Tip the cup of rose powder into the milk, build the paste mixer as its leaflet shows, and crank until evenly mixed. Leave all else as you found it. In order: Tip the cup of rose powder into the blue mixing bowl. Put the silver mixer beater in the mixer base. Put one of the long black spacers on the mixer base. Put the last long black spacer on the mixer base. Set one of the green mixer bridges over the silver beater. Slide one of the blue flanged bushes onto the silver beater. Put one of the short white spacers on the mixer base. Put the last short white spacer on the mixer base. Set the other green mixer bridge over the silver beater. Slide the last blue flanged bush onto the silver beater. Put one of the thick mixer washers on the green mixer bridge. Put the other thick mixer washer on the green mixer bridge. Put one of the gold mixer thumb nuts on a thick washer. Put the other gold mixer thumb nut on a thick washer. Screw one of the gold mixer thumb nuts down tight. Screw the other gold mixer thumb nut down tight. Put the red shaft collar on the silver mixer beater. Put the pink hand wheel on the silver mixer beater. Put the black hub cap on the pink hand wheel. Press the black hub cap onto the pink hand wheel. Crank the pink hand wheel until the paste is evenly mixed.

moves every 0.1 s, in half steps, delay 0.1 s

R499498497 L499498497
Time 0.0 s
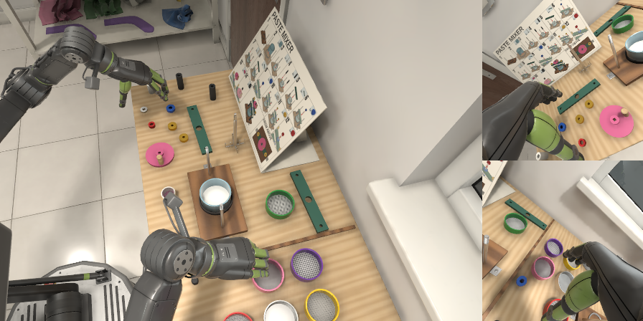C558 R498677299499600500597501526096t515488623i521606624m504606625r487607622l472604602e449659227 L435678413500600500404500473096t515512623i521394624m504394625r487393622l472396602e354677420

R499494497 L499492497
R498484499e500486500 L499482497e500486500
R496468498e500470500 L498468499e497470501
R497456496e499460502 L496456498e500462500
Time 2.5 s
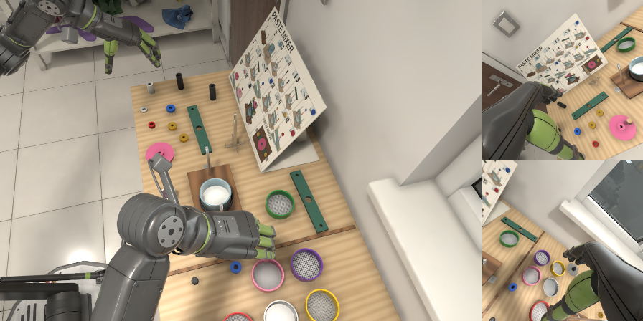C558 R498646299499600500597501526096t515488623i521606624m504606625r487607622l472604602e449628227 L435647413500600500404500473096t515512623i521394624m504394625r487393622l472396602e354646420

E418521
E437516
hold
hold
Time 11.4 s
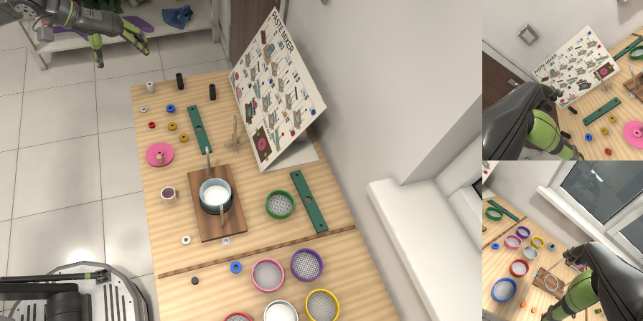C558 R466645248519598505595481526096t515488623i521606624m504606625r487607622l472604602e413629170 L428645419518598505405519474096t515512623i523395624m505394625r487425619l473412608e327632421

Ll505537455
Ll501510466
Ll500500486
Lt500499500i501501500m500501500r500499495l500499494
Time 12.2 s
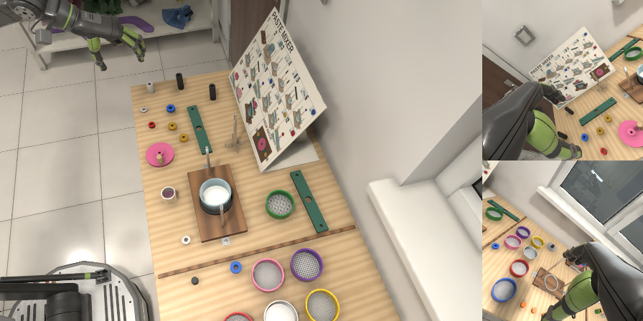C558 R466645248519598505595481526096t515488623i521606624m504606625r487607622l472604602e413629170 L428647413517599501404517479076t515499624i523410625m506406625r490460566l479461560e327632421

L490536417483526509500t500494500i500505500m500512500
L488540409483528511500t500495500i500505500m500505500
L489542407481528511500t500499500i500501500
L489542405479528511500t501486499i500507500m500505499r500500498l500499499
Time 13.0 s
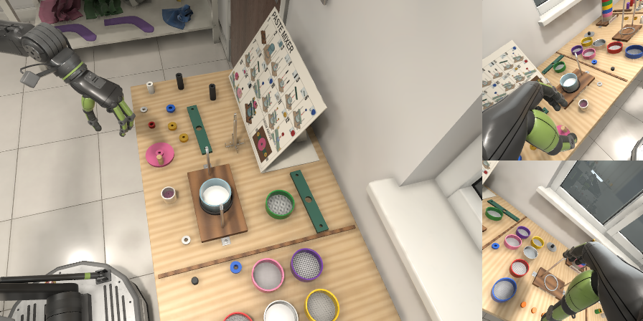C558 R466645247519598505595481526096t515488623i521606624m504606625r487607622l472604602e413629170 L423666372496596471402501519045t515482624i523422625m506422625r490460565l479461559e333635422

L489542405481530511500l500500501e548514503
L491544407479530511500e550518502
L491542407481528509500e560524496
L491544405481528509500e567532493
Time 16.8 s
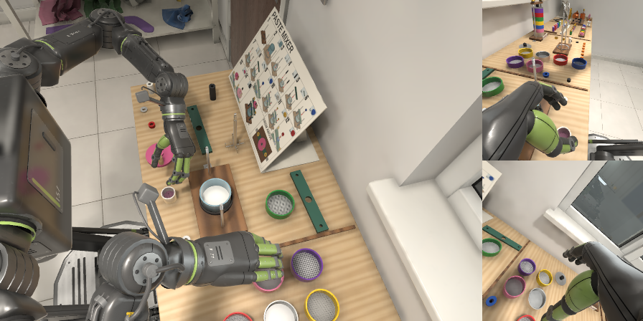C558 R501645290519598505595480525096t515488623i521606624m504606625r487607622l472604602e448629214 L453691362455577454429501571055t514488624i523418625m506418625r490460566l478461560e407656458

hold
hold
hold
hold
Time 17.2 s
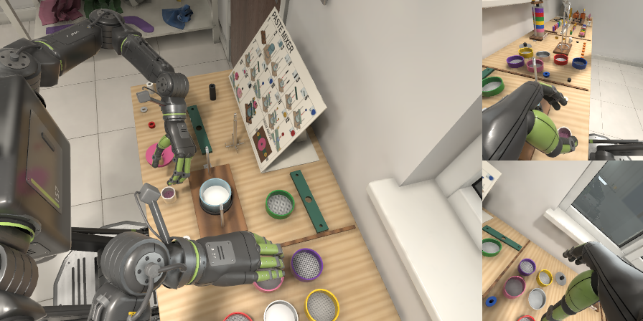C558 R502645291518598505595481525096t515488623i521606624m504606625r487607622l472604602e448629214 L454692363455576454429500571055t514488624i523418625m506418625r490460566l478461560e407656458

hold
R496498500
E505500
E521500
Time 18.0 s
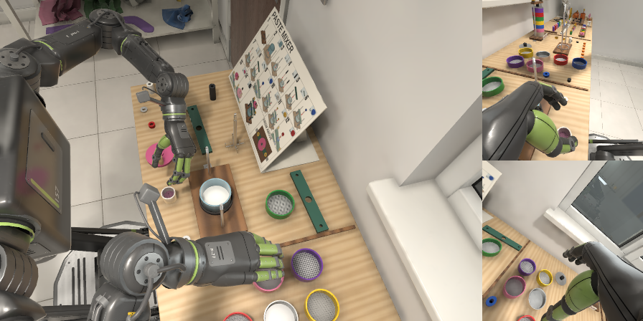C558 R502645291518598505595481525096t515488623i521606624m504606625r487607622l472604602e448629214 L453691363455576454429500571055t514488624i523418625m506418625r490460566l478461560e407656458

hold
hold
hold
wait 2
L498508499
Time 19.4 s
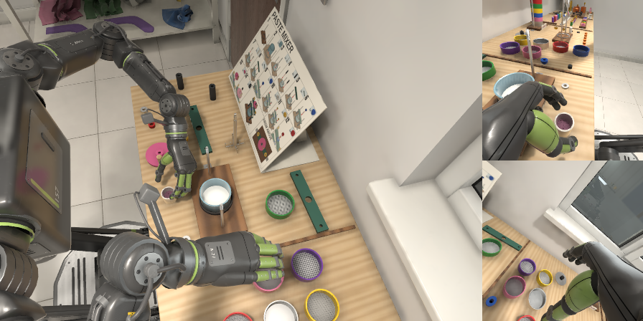C558 R502645291518598505595481525096t515488623i521606624m504606625r487607622l472604602e448629214 L452710362455577455429500571055t514488624i523418625m506418625r490460566l478461560e406664455

hold
hold
hold
L500502500
L502508499499502498500
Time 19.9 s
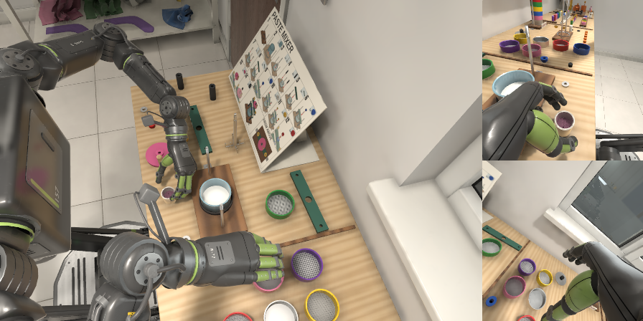C558 R502645291519598505595481525096t515488623i521606624m504606625r487607622l472604602e448629214 L453712362455577455429500571055t514488624i523418625m506418625r490460566l478461560e406665455

L501516496
L501520496
L500518500
L498512501
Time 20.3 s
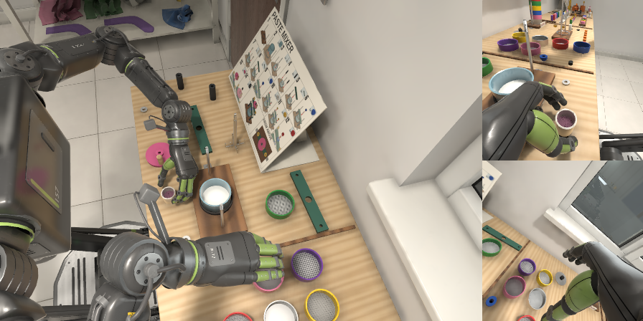C558 R502645291518598505595481525096t515488623i521606624m504606625r487607622l472604602e448629214 L453716361455577455430501571055t514488624i523418625m506418625r490460566l478461560e406668454

hold
L498500499
Lt501493500i500506500m500505500
Lt501487500i500512500m500512500
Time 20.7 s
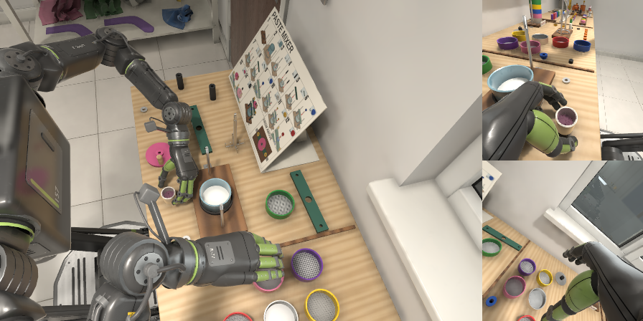C558 R502645291519598505595481525096t515488623i521606624m504606625r487607622l472604602e448629214 L453717361455577455430501571053t515487624i523419625m506419625r490460566l478461560e406668453

Lt500487500i500512500
Lt500499500i500501500m501500500
Lt500495499i500502499m500501499r500500499l501500499
Lt501489498i499505499m500504499r500500497l501500497
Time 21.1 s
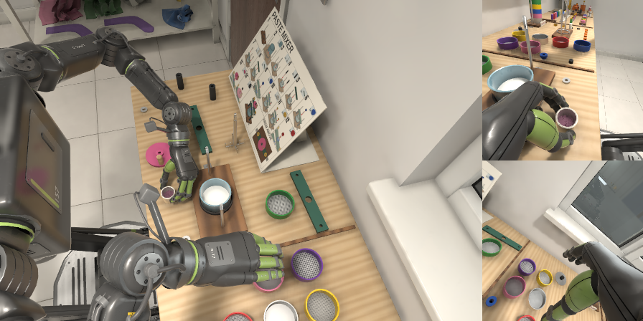C558 R502645291519598505595481525096t515488623i521606624m504606625r487607622l472604602e448629214 L453717361455577455430501571037t515478624i524427625m506426625r490460566l479461560e406668453

Lt501486497i499508499m500507499
Lr500500497l501500497
Lt501487497i500508498m500506498r500500497
Lr500500497l500500498
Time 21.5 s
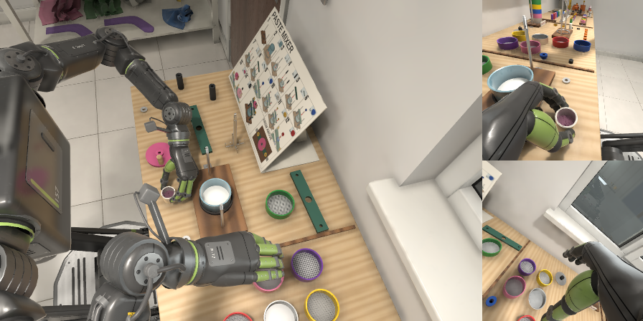C558 R502645291519598505595481525096t515488623i521606624m504606625r487607622l472604602e448629214 L453717361455577455430501571033t515476624i524428625m506428625r490460562l479461556e406668453

Lr500500497l500500498
hold
Lm500506499r500499497l500499498
L498494501
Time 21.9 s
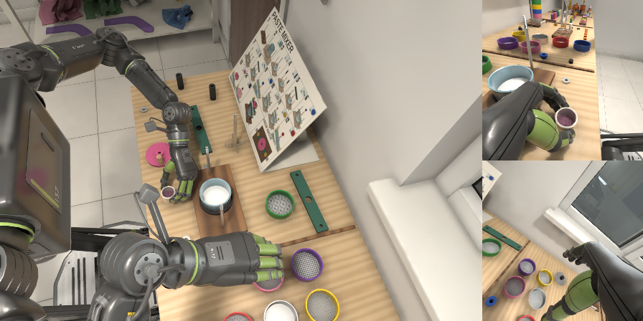C558 R502645291519598505595481525096t515488623i521606624m504606625r487607622l472604602e448629214 L453717361455577455430501571033t515476624i524429625m506429624r490460559l479461554e406668453

L498488501
L498472499501502496500r499499499l500499498e506480508
L498452499505504491500
L500434500510508486500
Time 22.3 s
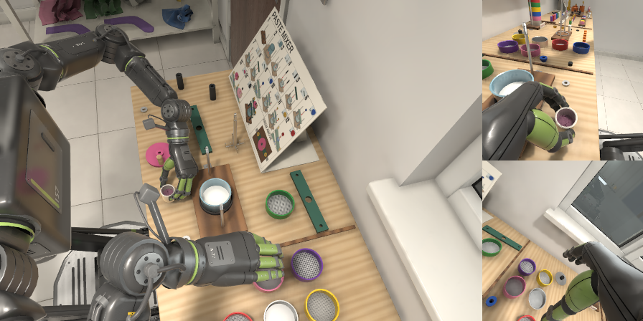C558 R502645291518598505595481525096t515488623i521606624m504606625r487607622l472604602e448629214 L453713361456578456431502572033t515476624i524429625m506429625r490459557l478459552e407666454

L502420499513512481500r500499499l500499499
L515420498516514477500
L533430499517514476500
L554450498517514476500
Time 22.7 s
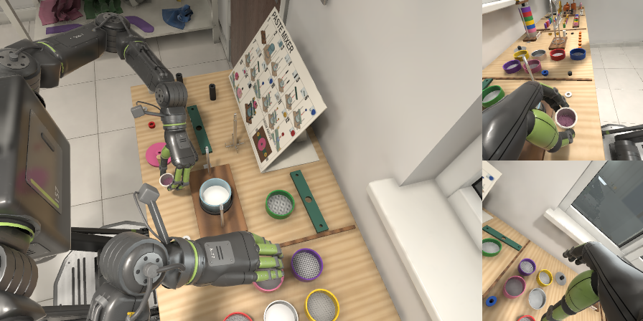C558 R502645291519598505595481525096t515488623i521606624m504606625r487607622l472604602e448629214 L456697361466589469438504578033t515476624i524429625m506429625r490458556l478458551e411658456

L572472501517514476500
L581486501517514474500e559480466
L585494500517514474500e554480467
L585498500517514474500
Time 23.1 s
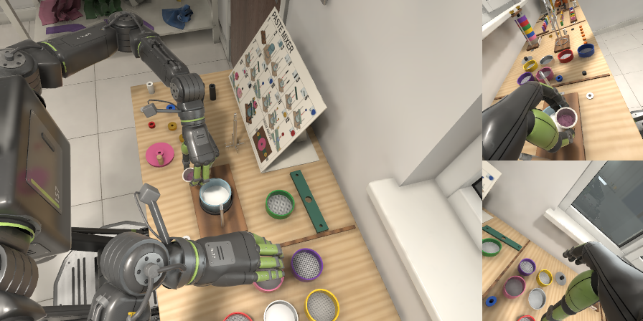C558 R502645291518598505595481525096t515488623i521606624m504606625r487607622l472604602e448629214 L476692362483598486448504586033t515476624i524429625m506429625r490458556l478458551e426651448

L582500501517514474500
R498496501 L572500503514512477500
L555504502511510482500
L535508501507506488500t503487497i498507499r500499500
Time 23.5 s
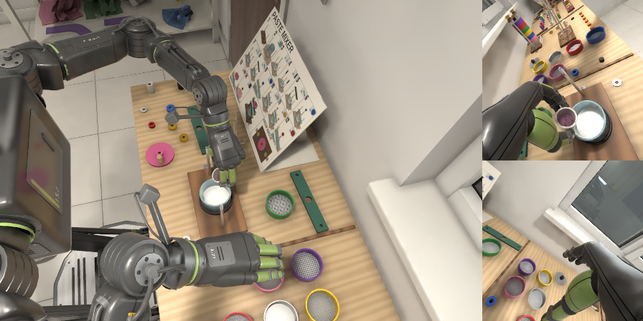C558 R502645291518598505595481525096t515488623i521606624m504606625r487607622l472604602e448629214 L492692362497600497457502590033t515476624i524429625m506429625r490458556l478458551e433650442

L516508502
L503504503501500498500
L498500501
R498498501
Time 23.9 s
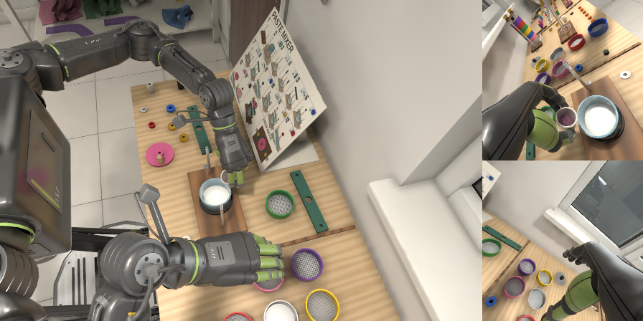C558 R502645291519598505595481525096t515488623i521606624m504606625r487607622l472604602e448629214 L496694362501600500458501591033t517476624i523428625m506429625r490457556l478458551e435650440

Lt500487497m500506498
hold
L498498501501500498500
L496498501502500494500
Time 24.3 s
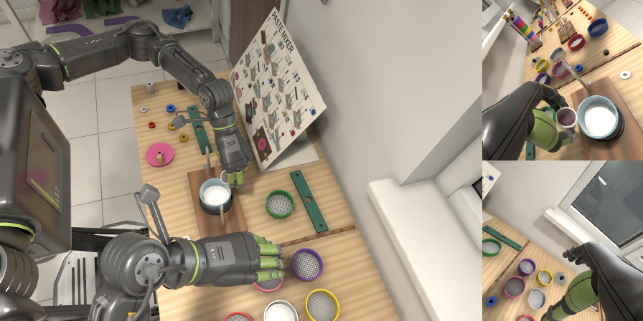C558 R502645291519598505595481525096t515488623i521606624m504606625r487607622l472604602e448629214 L496694362501600500458501591033t516476624i523428625m506429625r490457556l478458551e435650440

L494498500506502487500
L492500498510502480500
L490500497512502472500
L488500497513502468500
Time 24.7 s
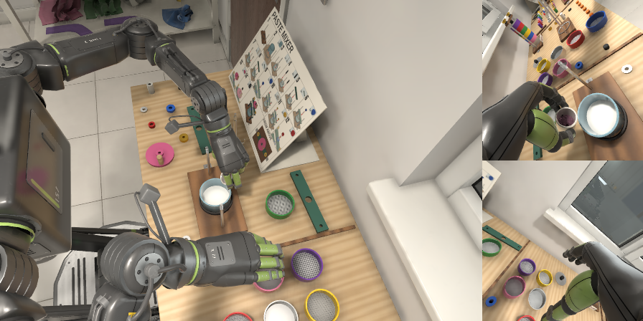C558 R502645291518598505595481525096t515488623i521606624m504606625r487607622l472604602e448629214 L495694362516598506460501591033t516476624i523428625m506429625r490457556l478458551e434650442

L488502497513502468500t499487498e491496510
L488504497513502468500
L488504497513502466500
L488504497513502466500
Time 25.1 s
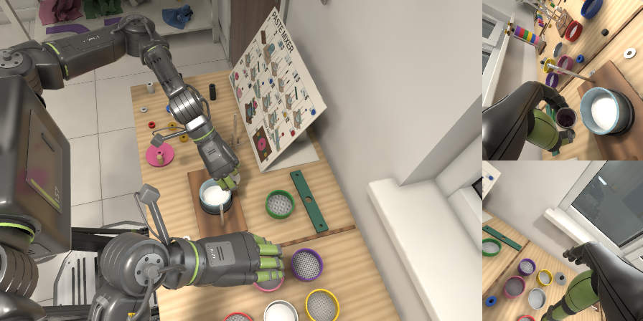C558 R502645291518598505595481525096t515488623i521606624m504606625r487607622l472604602e448629214 L494695361537592514461501592033t515476625i523428625m506429625r490457556l478458551e432650443

L490504497515500467500
L488506497515500467500
L489506495515500467500
L488506497515500467500
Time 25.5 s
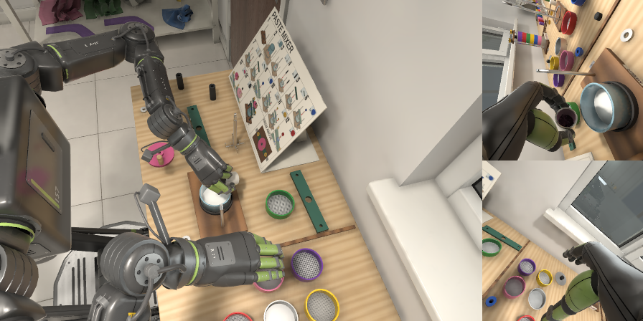C558 R502645291519598505595481525096t515488623i521606624m504606625r487607622l472604602e448629214 L493696361561575525462501592033t515476625i523429625m506429625r490457556l478458551e430658443

L488506497515500467500
L490508497515500467500
L490508497513500466500
L488506497513500468500e490532489
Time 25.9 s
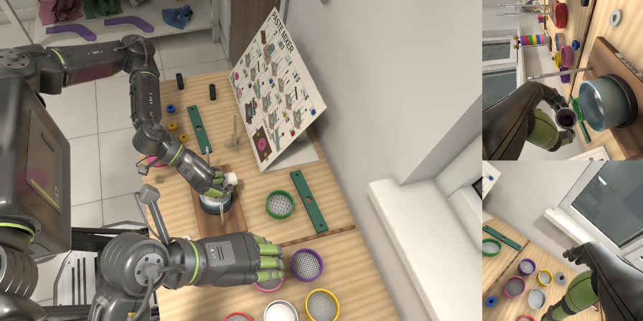C558 R502645291518598505595481525096t515488623i521606624m504606625r487607622l472604602e448629214 L491697360577555532462500592033t515476625i523429625m506429625r490457556l478458551e427667441

L490504497514500473500
L492502498511500476500t501486497i500507499
L492502498510500480500
L494502500509500482500
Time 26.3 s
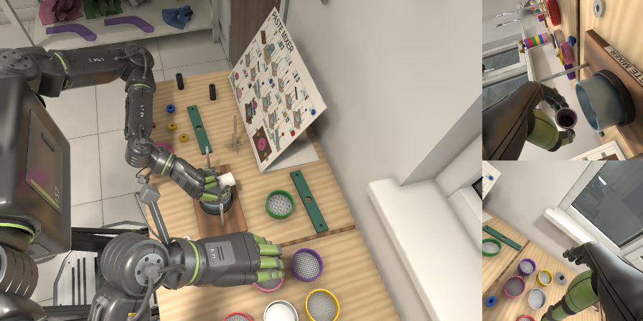C558 R502645291518598505595481525096t515488623i521606624m504606625r487607622l472604602e448629214 L490698359586537536461499592033t515476625i524429626m507429625r490457556l478458551e425672439

L494502500507500483500
L494502500507500483500
L492502498508500484500
L494500498509498482500
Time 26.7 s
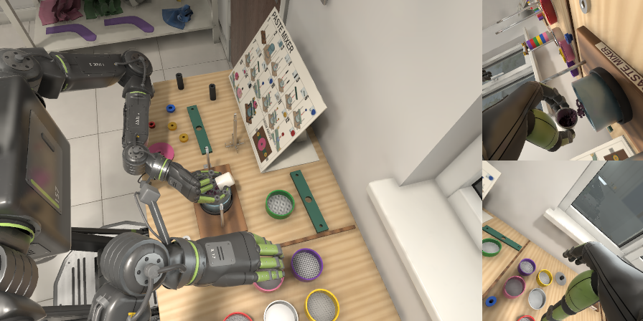C558 R502645291519598505595481525096t515488623i521606624m504606625r487607622l472604602e448629214 L489698359589525538461499592033t515476625i524429626m507429625r490457556l478458551e424675438

L494500498507498481500
L492500500507500483500
L492498500507500483500t502486497e499506496
L494496500508500484500
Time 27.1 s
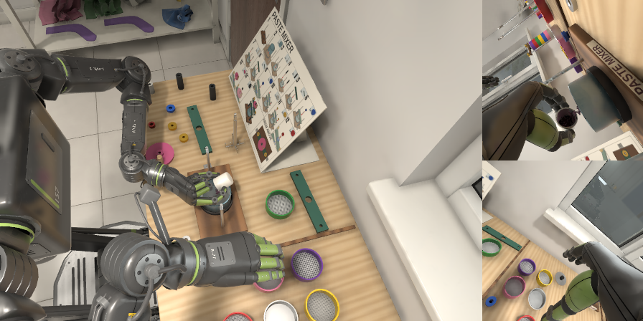C558 R502645291518598505595481525096t515488623i521606624m504606625r487607622l472604602e448629214 L488698359591509539461499592033t515476625i524429626m507429625r490457556l478458551e422679436

L496492499508500484500
L494490500507500483500
L494488500507500483500
L494482500508500484500
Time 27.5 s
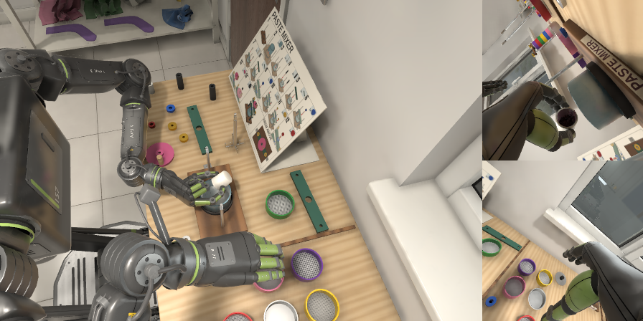C558 R502645291518598505595481525096t515488623i521606624m504606625r487607622l472604602e448629214 L488696358592497540460499592033t515476625i524429626m507429625r490457556l478458551e422680435

L494478498508500484500
L494478498507500483500
L494478500507500483500
L496478501507500483500
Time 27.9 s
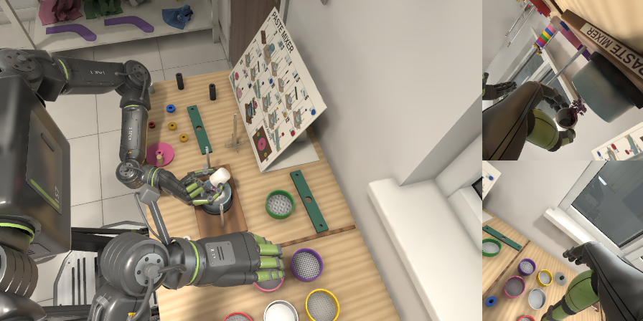C558 R502645291519598505595481525096t515488623i521606624m504606625r487607622l472604602e448629214 L487691358591483539460498592033t515476625i524429626m507429625r490457556l478458551e422681434

L496478501506500485500
L496484501505500489500
L498490501504500493500
L498494501
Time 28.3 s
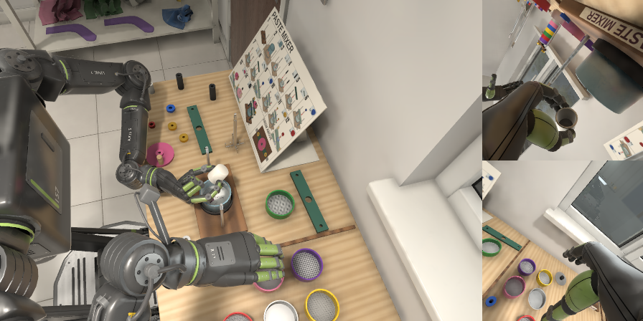C558 R502645291518598505595481525096t515488623i521606624m504606625r487607622l472604602e448629214 L486687358588473538460498592033t515476625i524429626m507429625r490457556l478458551e422681434

hold
hold
hold
hold
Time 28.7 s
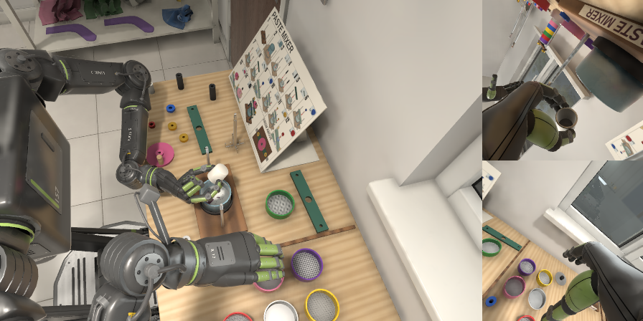C558 R502645291519598505595481525096t515488623i521606624m504606625r487607622l472604602e448629214 L486687358588472538460498592033t515476625i524429626m507429625r490457556l478458551e422681434

hold
hold
hold
hold
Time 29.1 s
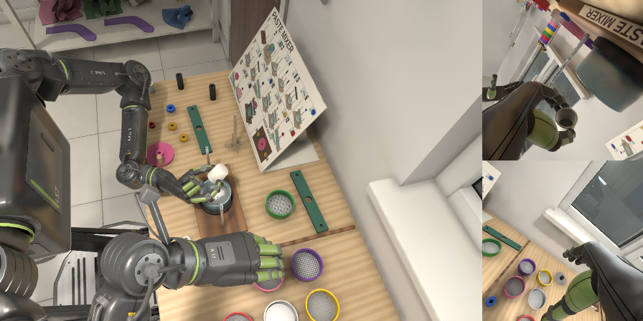C558 R502645291519598505595481525096t515488623i521606624m504606625r487607622l472604602e448629214 L486687358588472538460498592033t515476625i524429626m507429625r490457556l478458551e422681434

hold
hold
L499504502497500503500
L499512502495500509500e504496499
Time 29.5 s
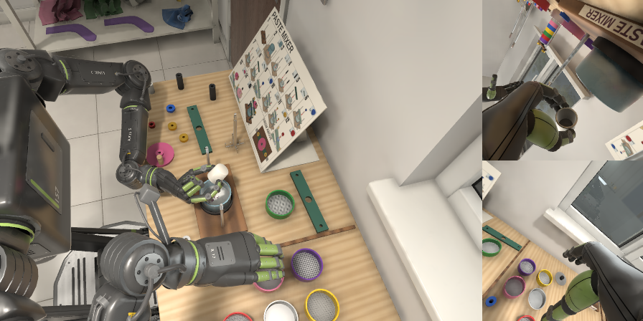C558 R502645291519598505595481525096t515488623i521606624m504606625r487607622l472604602e448629214 L486688358589473538460498592033t515476625i524429626m507429625r490457556l478458551e422681434

L501522502491500518500
L503528503486500527500
L505530505485500531500
L505526505485500533500
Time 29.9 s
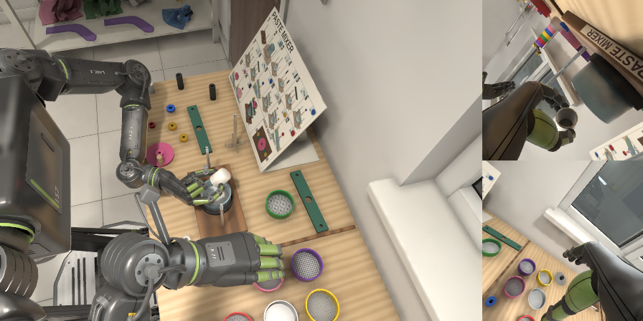C558 R502645291518598505595481525096t515488623i521606624m504606625r487607622l472604602e448629214 L487694358591490540460498592033t515476625i524429626m507429625r490457556l478458551e422681434

L505516503484500535500
L507504504484500535500e511476511
L507496506485502533500e515468514
L507494506485500533500e514468516
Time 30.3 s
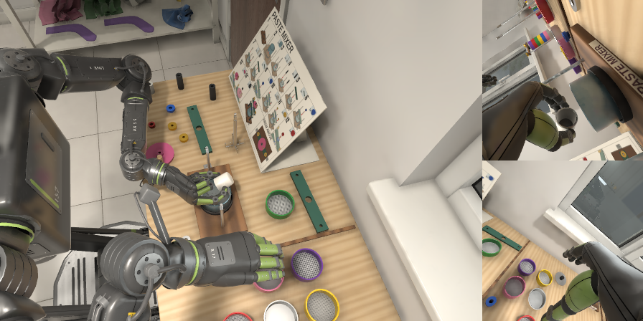C558 R502645291519598505595481525096t515488623i521606624m504606625r487607622l472604602e448629214 L489698359590519539461499592033t515476625i524429626m507429625r490457556l478458551e423678436

L507492506482500535500e515466514
L507490506483500533500
L507490506485500533500
L507488506484500535500
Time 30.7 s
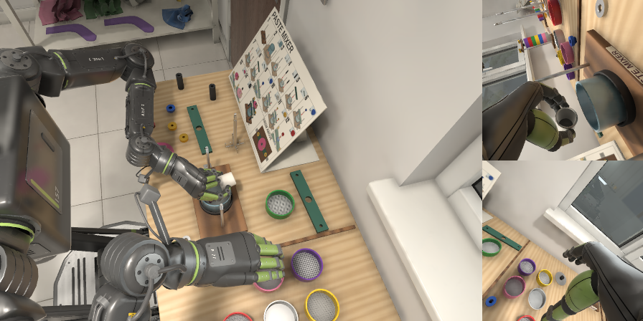C558 R502645291518598505595481525096t515488623i521606624m504606625r487607622l472604602e448629214 L491698360582546534461500592033t515476625i524429626m507429625r490457556l478458551e426671439

L507488506484500535500
L509488506484500535500
L509488506484500535500
L507488506485500533500
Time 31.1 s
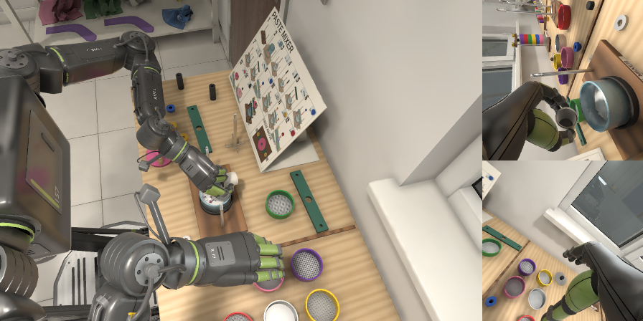C558 R502645291519598505595481525096t515488623i521606624m504606625r487607622l472604602e448629214 L493696361564572527461500592033t515476625i524429626m507429625r490457556l478458551e429659442

L505490505483500533500
L507490506482500535500
L507490506484500535500e512460503
L507490506484500535500
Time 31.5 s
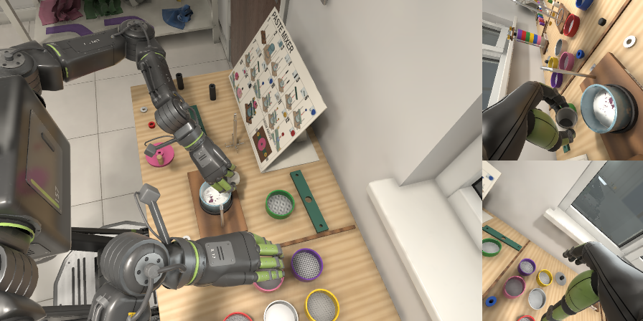C558 R502645291519598505595481525096t515488623i521606624m504606625r487607622l472604602e448629214 L494695361543589517461502592033t515476625i524429626m507429625r490457556l478458551e431651444

L507492506484500535500
L505492503483500533500
L499490504483500533500
L486492505483498533500
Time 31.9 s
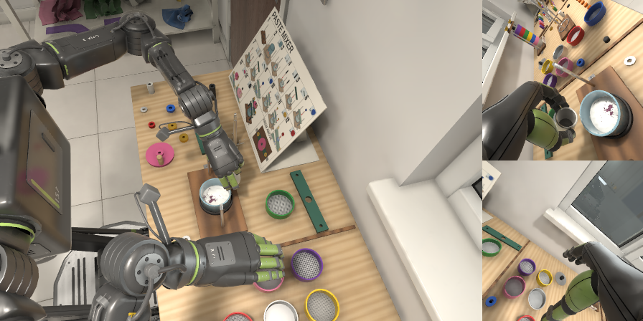C558 R502645291519598505595481525096t515488623i521606624m504606625r487607622l472604602e448629214 L495694362518598505461503592033t515476625i524429626m507429625r490457556l478458551e433648443

L464496503483494533500
L439498502482488530500
L421498502480486528500
L410498503480484528500
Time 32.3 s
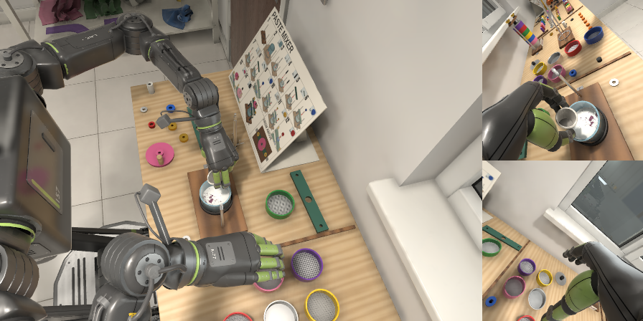C558 R502645291518598505595481525096t515488623i521606624m504606625r487607622l472604602e448629214 L485694361498600493454505589033t515476625i524429626m507429625r490457556l478458551e430650445

L406500502482484528500e449508536
L407504500482484530500e448506534
L415516500480484530500e444514531
L425530501480484528500
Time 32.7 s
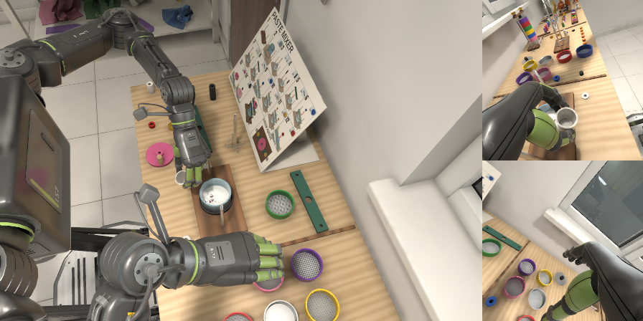C558 R502645291519598505595481525096t515488623i521606624m504606625r487607622l472604602e448629214 L464695361479595477442507581033t515476625i524429626m507429625r490457556l478458551e419652453

L446552502480484528500
L468570504481486526500
L487572503486490521500
L497562503490492514500
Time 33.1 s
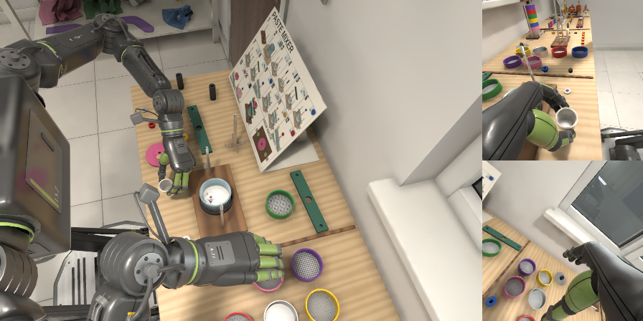C558 R502645291519598505595481525096t515488623i521606624m504606625r487607622l472604602e448629214 L453707361464585461432505573033t515476625i524429626m507429625r490457556l478458551e408659456

L499544502496494507500
L498528499499498502500
L498514499500500500500
L499508502
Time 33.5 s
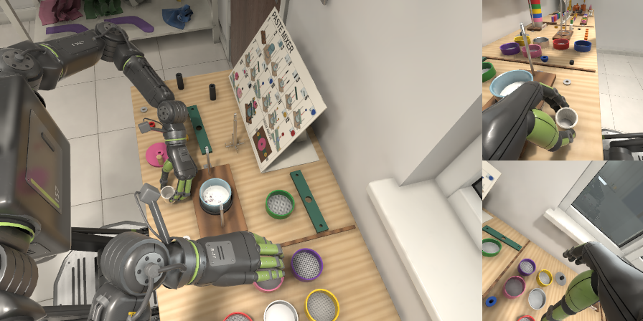C558 R502645291518598505595481525096t515488623i521606624m504606625r487607622l472604602e448629214 L453716361461581457430504571033t515476625i524429626m507429625r490457556l478458551e406665455

hold
hold
hold
hold
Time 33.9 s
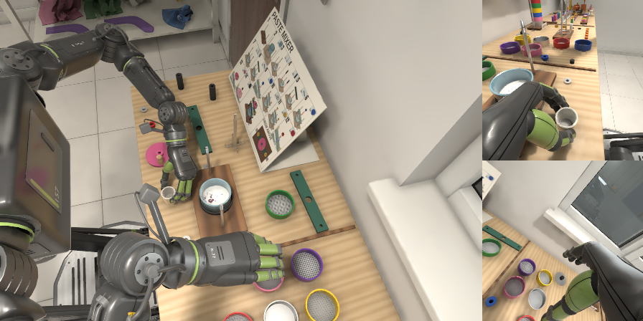C558 R502645291519598505595481525096t515488623i521606624m504606625r487607622l472604602e448629214 L453717361461581457430504571033t516476625i524428626m507429625r490457556l478458551e406665455

hold
hold
hold
hold
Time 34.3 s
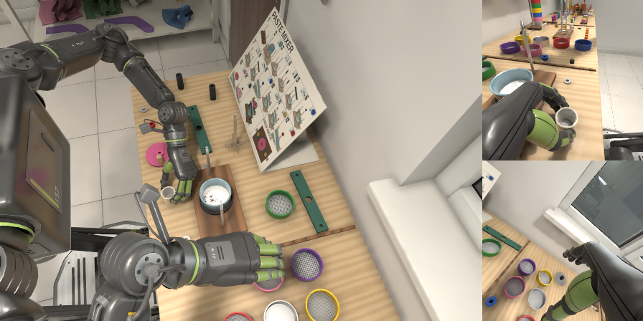C558 R502645291519598505595481525096t515488623i521606624m504606625r487607622l472604602e448629214 L453717361461581457430504571033t516476625i524428626m507429625r490457556l478458551e406665455

hold
hold
hold
hold
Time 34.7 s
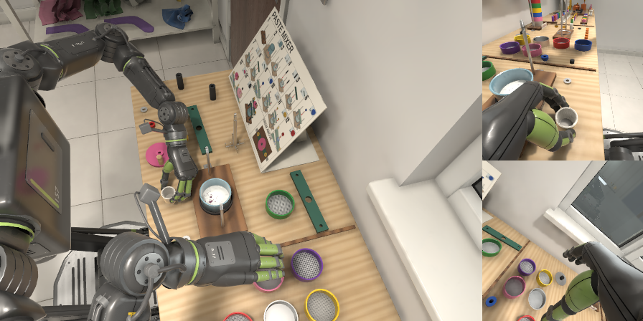C558 R502645291519598505595481525096t515488623i521606624m504606625r487607622l472604602e448629214 L453717361461581457430504571033t516476625i524428626m507429625r490457556l478458551e406665455

hold
hold
hold
hold
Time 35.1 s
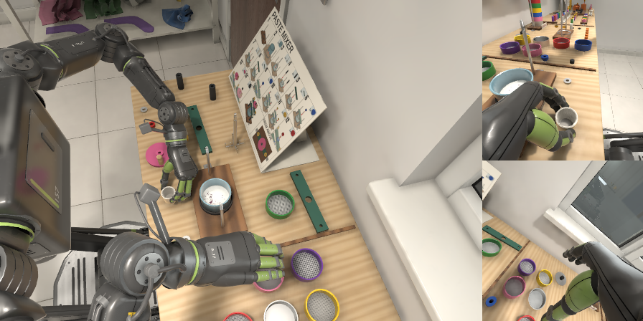C558 R502645291519598505595481525096t515488623i521606624m504606625r487607622l472604602e448629214 L453717361461581457430504571033t516476625i524428626m507429625r490457556l478458551e406665455

hold
hold
hold
hold
